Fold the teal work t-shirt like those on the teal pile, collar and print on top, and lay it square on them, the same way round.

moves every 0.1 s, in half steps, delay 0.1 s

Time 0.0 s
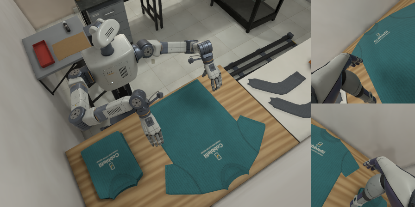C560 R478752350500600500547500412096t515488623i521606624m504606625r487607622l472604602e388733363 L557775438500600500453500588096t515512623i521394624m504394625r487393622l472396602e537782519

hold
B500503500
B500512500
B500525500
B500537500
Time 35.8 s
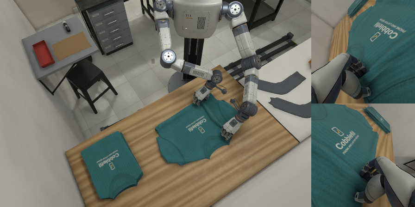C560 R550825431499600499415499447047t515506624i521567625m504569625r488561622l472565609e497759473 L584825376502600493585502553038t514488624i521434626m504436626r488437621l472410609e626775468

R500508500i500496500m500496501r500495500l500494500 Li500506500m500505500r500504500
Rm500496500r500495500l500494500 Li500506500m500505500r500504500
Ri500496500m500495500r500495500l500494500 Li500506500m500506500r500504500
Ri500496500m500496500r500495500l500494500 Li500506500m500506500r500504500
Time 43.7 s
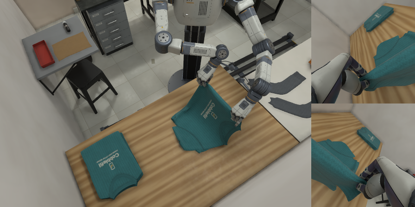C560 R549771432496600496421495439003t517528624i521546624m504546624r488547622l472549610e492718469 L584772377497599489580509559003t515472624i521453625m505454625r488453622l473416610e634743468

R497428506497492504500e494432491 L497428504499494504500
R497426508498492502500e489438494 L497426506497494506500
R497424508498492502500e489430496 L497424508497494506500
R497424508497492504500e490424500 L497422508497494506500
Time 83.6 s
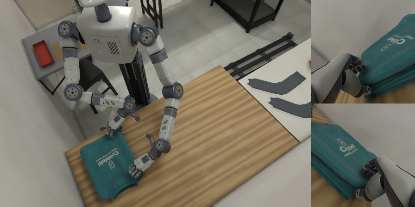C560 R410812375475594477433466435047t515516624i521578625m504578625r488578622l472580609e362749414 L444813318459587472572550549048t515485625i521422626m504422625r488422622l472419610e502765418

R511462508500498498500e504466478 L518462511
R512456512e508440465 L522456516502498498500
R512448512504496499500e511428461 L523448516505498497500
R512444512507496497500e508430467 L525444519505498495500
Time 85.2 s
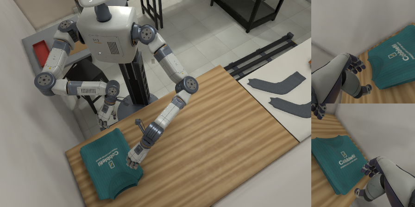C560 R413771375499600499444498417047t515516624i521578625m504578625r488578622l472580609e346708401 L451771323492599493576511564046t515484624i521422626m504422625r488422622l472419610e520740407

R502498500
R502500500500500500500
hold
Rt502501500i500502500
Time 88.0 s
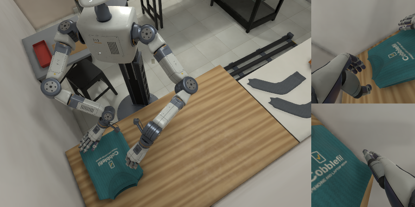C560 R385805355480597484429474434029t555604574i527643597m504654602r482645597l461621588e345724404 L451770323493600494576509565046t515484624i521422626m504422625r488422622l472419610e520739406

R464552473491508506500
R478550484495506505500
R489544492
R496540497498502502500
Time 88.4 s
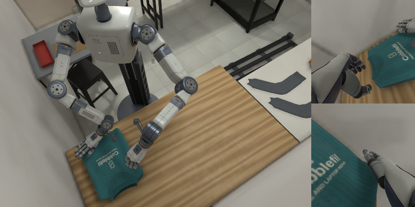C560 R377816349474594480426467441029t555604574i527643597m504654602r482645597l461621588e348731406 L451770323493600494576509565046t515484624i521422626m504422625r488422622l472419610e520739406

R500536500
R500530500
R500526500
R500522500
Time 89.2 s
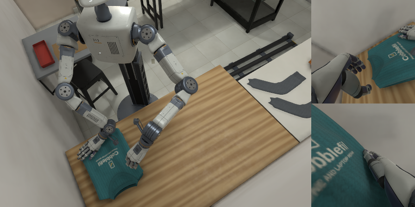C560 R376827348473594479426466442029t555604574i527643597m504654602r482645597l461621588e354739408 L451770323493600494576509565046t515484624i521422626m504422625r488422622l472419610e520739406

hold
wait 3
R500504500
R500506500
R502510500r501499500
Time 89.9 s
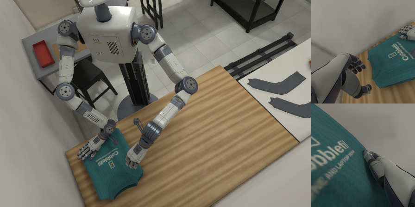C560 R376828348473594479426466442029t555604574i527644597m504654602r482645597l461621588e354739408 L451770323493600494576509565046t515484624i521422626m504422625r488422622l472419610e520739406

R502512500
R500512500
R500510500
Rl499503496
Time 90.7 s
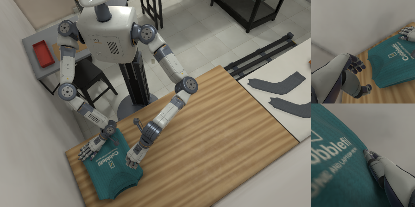C560 R376830348473594479426465442029t556604574i527644596m504654602r483646597l460622586e355741409 L451770323493600494576509565046t515484624i521422626m504422625r488422622l472419610e520739406

Rt501499501i499499501r499499502l499502495
Rt502499501l499503494
Rl499503493
Ri500498502r500498502l499503494
Rt502499500l500500499
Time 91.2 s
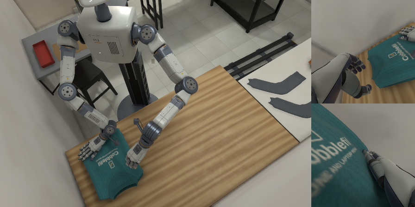C560 R376830348472594479426465442030t557603574i526644596m504654602r482646597l459625582e355741409 L451770323493600494576509565046t515484624i521422626m504422625r488422622l472419610e520739406

Rt499500500r500498501l501498503
Ri500499501l501496506
Rl501498504
Rt499500500l501499502
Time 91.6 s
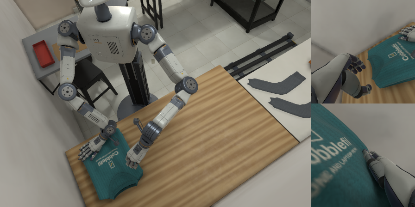C560 R376830348472594479426465442030t556603574i526643597m504654602r482644598l460624583e355741409 L451770323493600494576509565046t515484624i521422626m504422625r488422622l472419610e520739406

Rl500499501
hold
Rl500499501
Rt499501501
R500496500r500500501 Lt500510501i500491500m500490501r500490500l500492499
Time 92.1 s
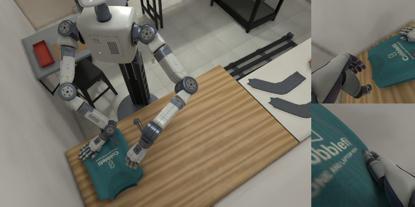C560 R376830348473594479426465442030t556603574i526643597m504654602r482644598l460623585e355741409 L451770323493600494576509565046t515484624i521422626m504422625r488422622l472419610e520739406

R500482500e484492497 L502496500t500522501i500479500m500478501r500480500l500481495
R500466500 L502490500t500525500i500474499m500475501r500475500l500478493
R502454502500498498500i501500500r500501500 L504486503t500520498m500480499r500481499
R506446503502498498500t501500500i500501499l500501500 L505484505502498498500i500492498m500490499r500489499
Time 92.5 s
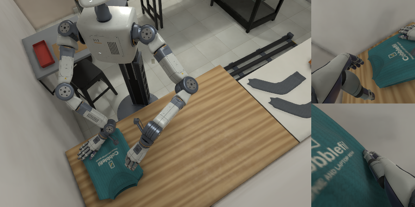C560 R376826348473594479426466442029t555604575i526642598m504654602r482644598l460622586e353740408 L452769323493600494576509565092t515506625i521398625m504400626r488400622l472399604e520739406

R507440505502498498500 L507484505
R511434506502498498500r500502498 L506482503
R517430509505496497500t499500500r500502498 L508482503500498500500
R522426514505494497500t501500500r500502497l500500499 L508480503500496500500
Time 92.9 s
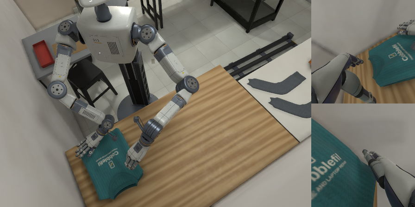C560 R379813350475595479427468440030t556604575i527643597m504654602r482645597l460623585e348731406 L453765324494600495575508565096t515512623i521399626m504394626r487393622l473397603e521738406

R525424517505494495500t500500499 L508480503
R531422520507494495500l500500499 L507478505500498498500
R535422520509492494500r500501498 L507478505502498498500
R540422524510490492500r500501498l500500501 L508480503502498498500
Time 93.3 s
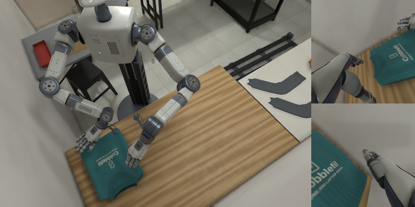C560 R384797353479596482429473436029t555604574i526643597m504654602r483644599l460623585e343721403 L455761325495600495574507567096t515512623i521399626m504394626r487393622l473397603e522736406

R542424526510490492500t500500501r500502497 L508480503
R546426529510490492500r500502497e497464495 L508480503500498500500
R546430529510488492500l500499500e496472497 L508480503500496500500
R546436527510488492500e503470496 L508482503
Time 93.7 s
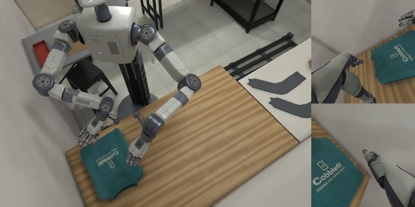C560 R394781359487598487432481429030t556604575i526643597m504654602r483642601l460623585e342712402 L456757326495600496573507568096t515512623i521399626m504394626r487393622l473397603e523734406

R544442526510490492500t501500500l500500499e509470496 L508484503500498498500
R542448526510490492500e507476497 L506486503
R537456523509490494500 L504488503
R529464517507492495500t497501500 L502490502502498500500
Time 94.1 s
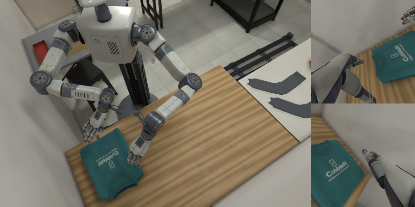C560 R403769364493599492437490423030t557603575i526643597m504654602r483642601l460623585e342706401 L458754326496600496572506569096t515512623i521399626m504394626r487393622l473397603e524733406

R516482511
L500498500500500500500
Rt501500500
hold
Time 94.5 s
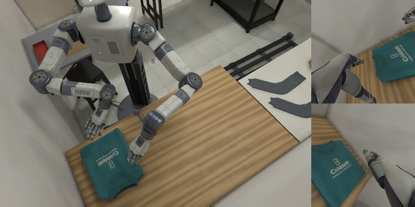C560 R406766366495600494439493421029t554604575i526643597m504654602r483642601l460623585e344704401 L458753327496600496572506570096t515512623i521399626m504394626r487393622l473397603e525732406

Rt501500500
Rt501500500
hold
hold
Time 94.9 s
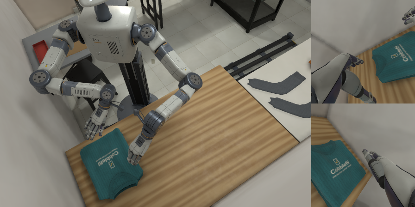C560 R406766366495600495439493421030t556604574i526643597m504654602r483642601l460623585e344704401 L458753327496600496572506570096t515512623i521399626m504394626r487393622l473397603e525732406

Rt499500500
hold
hold
hold
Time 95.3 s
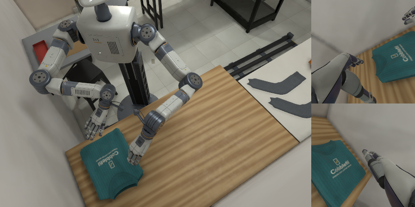C560 R406766366495600495439493421030t556604574i526643597m504654602r483642601l460623585e344704401 L458753327496600496572506570096t515512623i521399626m504394626r487393622l473397603e525732406

done
